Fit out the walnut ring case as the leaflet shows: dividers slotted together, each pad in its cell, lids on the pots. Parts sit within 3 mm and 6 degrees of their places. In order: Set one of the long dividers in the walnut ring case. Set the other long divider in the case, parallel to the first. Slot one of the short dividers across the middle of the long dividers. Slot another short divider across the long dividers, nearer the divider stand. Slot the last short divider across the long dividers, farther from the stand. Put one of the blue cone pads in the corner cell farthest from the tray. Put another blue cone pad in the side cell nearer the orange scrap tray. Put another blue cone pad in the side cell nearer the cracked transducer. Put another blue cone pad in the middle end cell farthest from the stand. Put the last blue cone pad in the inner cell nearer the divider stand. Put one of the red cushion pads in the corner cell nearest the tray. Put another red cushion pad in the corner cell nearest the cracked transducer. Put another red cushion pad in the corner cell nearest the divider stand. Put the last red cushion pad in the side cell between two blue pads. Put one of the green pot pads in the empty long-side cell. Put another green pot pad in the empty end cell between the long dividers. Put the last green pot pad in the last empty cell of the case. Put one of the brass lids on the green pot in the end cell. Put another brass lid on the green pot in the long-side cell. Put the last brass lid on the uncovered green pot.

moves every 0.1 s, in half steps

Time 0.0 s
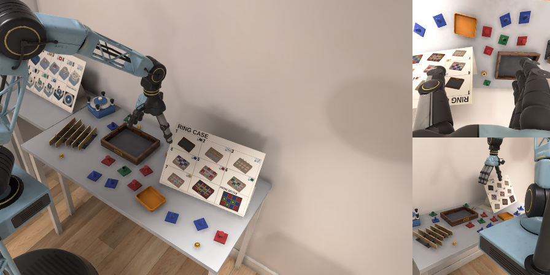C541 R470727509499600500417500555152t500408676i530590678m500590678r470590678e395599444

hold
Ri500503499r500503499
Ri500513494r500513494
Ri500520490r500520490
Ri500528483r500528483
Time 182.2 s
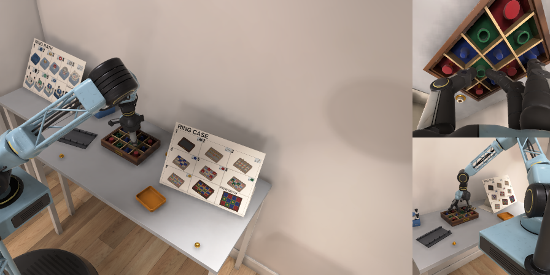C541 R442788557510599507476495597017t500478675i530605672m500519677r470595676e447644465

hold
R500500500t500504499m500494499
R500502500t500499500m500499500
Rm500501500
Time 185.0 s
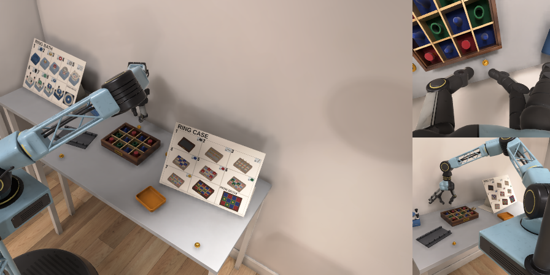C541 R442778594497600504436495577032t500472676i530625657m500526678r470624657e451666483

R501562532500482500500e505558537
R500546513
R499526502503498499500
hold
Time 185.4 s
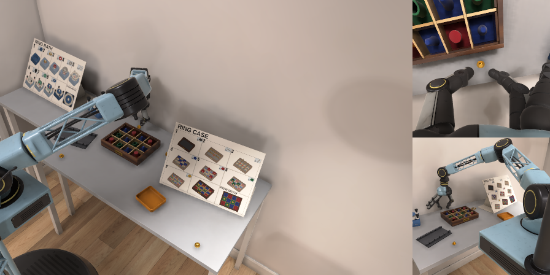C541 R442788598496600504430495571032t500472676i530625657m500526678r470624657e451674489

R501502498500500500500
hold
hold
R500510500t500501500m500498500
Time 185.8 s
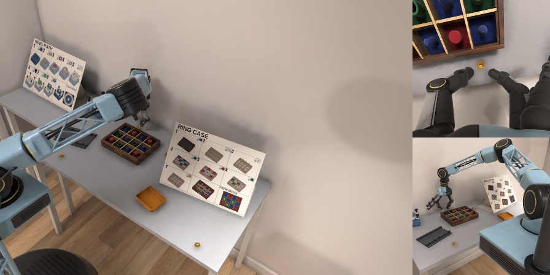C541 R442788598496600504430495571032t500472676i530625657m500526678r470624657e452674489

R498520499t500504500m500495500
R498532499
R498534499t500504500m500495500
R500528500t500504500m500495500
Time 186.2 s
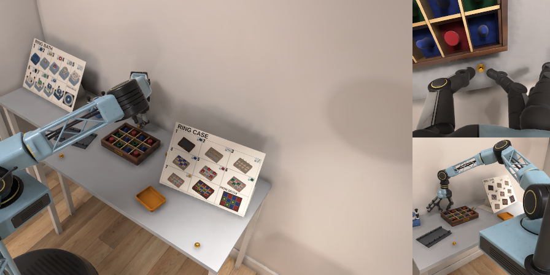C541 R442794598496600504430495571023t500475676i530625657m500522678r470624657e452677490

R500518500t500504500m500495500
Rt500504500m500495500
Rt500504500m500495500
Rt500504500m500495500
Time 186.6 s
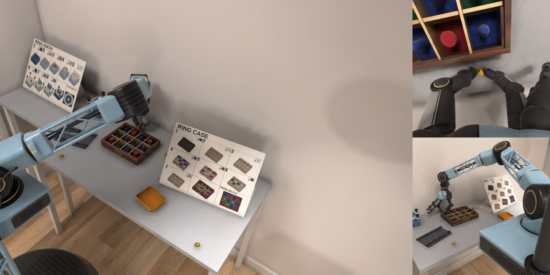C541 R442796598496600504430495571013t500479675i530625657m500516678r470624657e452678491

Rt500504500m500495500
Rt500504501m500499500
Rt500502499i500499501m500495498r500499501
Rt500504498i500494505m500491496r500496503
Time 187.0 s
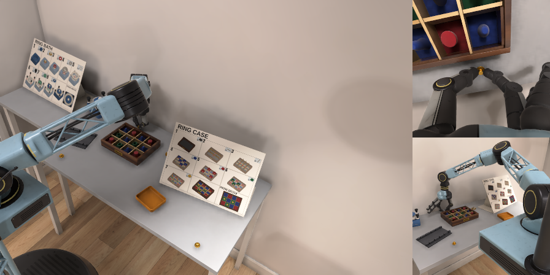C541 R442796598496600504430495571009t500482676i530625657m500514679r470624657e452678490

R500502500t500504497i500493506m500489495r500493506
Rt500507497i500492506m500488495r500493506
R500488500t500508497i500492506m500488495r500492506
R499466497t500509497i500492506m500487495r500492506e501486490
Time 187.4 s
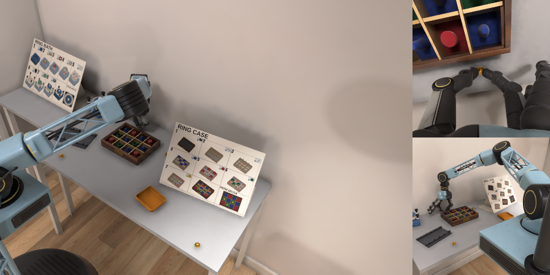C541 R442795598496600504430495571007t500482675i530616664m500512677r470617664e452678490

R494438494503508499500i500492505r500492506e496460480
R486418483506520495500i500492505r500492505e489430469
R470414468507530492500i500492505r500493504e476402461
R453424448507538490500i500492505r500497502e468388455
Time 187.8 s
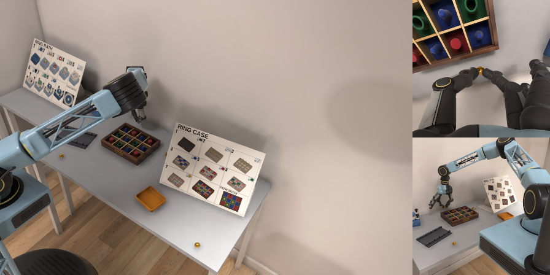C541 R439781595500600507438495579006t500483675i530606670m500512678r470606671e450665485

R440444431508542488500i500492505r500495503e455382457
R429468419506544487500e444386466
R425492416504542489500i500496502r500497502e437402480
R435516425503536490500r500498501e444428497
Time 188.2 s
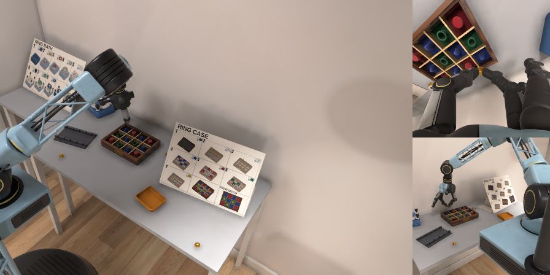C541 R426774580512599510464495593006t500483675i530599675m500512678r470602674e439642478

R450528445502526492500e460458508
R470534468501516496500i500499500r500500499
R486528485i500498500r500499500
R495516494r500498501
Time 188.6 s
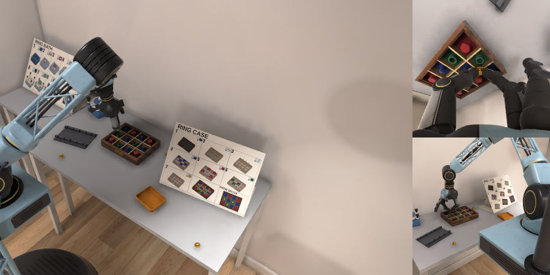C541 R419779572517598510476494597006t500483675i530596676m500512678r470601674e433637480

Ri500499501r500495502
hold
hold
R499516502499500496500i500499500r500498501
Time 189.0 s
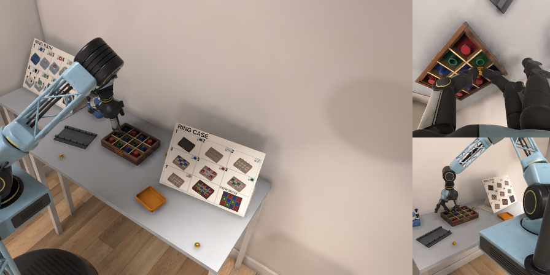C541 R419780571517598510476495597006t500483675i530595677m500512678r470596676e433637480

R499532502499500491500
R497536503499500489500
R497528501
R498518499501500496500
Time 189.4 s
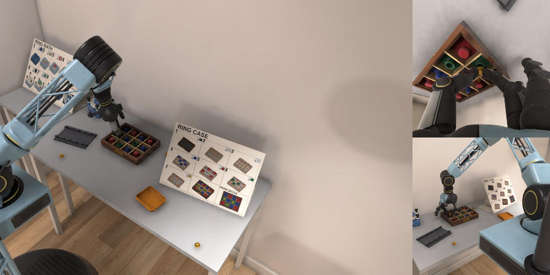C541 R419786572523597509476496597006t500483675i530594676m500512678r470595676e431639486

R499512497
R494506498
R492502498499500502500
R498502499498500514500e529520482
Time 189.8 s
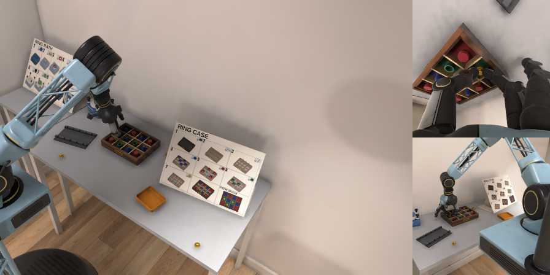C541 R418788571523597510476496597006t500483675i530595676m500512678r470595676e430639487

R508502500494500525500
R516502501492500533500
R514504502492500533500
R510504503495500524500
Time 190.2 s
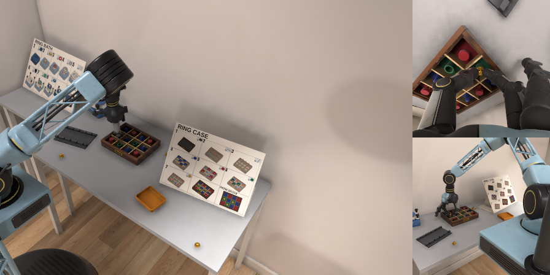C541 R420788572504600505476496597006t500483675i530595676m500512678r470595676e442648480

R506504502498500512500
hold
R500502500499502502500
hold
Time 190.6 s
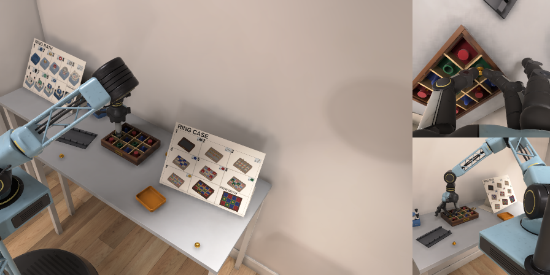C541 R420789572498600504477496597006t500483675i530595676m500512678r470595676e445651479

hold
hold
Rt500504499m500494498
R500500500t500501500m500499500
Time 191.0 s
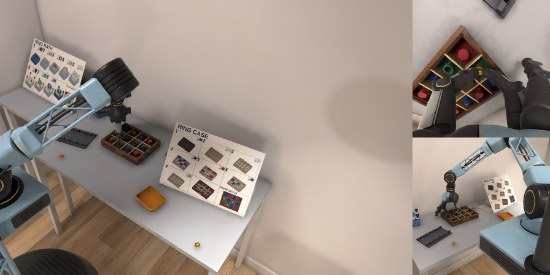C541 R420789572498600504477496597007t500482675i530595676m500512678r470595676e445652478

Rt500499500m500501500
hold
Rt500499499m500501499
R500498500t500499500
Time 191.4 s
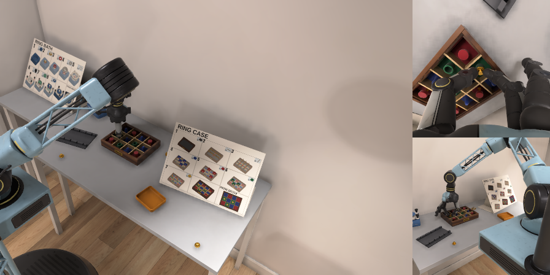C541 R420789572498600504478496597010t500481675i530595676m500514678r470595676e445651478

R500492500t500498500m500501500
R500484500m500501500
R499472497i500507497m500502500r500507497e500488487
R498462499i500517491m500503500r500517491e499484483
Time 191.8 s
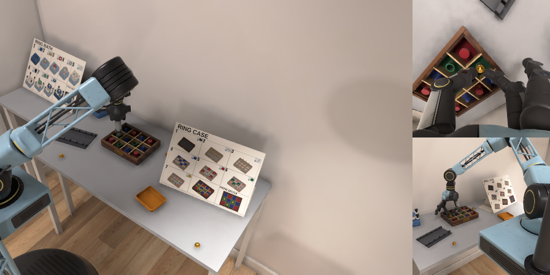C541 R420785572498600504478496597013t500479675i530598675m500515678r470598675e445650477

R500458500t500501500i500517491r500517490
R500462500i500516490r500516490
R500476500i500514490r500514490
Ri500510492r500511491
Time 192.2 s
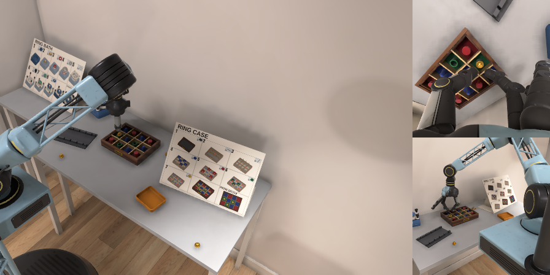C541 R420778572498600504478496597014t500480675i530619662m500517678r470619662e444646475

Ri500508493
R500500500r500505496
Rr500503497
Rr500505496
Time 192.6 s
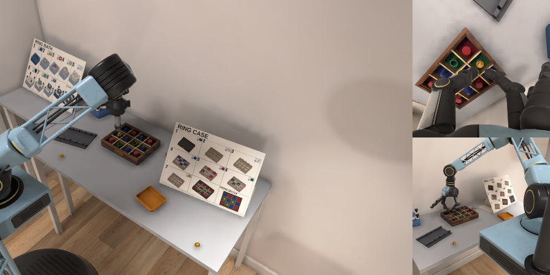C541 R420778572498600504478496597014t500480675i530624657m500517678r470622659e444646475

R498496499500498500500t500497500m500503500
R492478493t500494500m500506500
R479456485500494500500t500492500m500508500
R453446471500488500500e482458469
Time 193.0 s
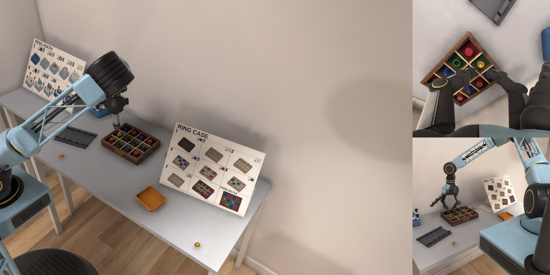C541 R417773570498600504475496597026t500475675i530624657m500523678r470625657e442643473

R428450457500478500500e479456466
R409464442500472500500e477456468
R399476435500468500500e477460474
R395488432500464500500e479468481
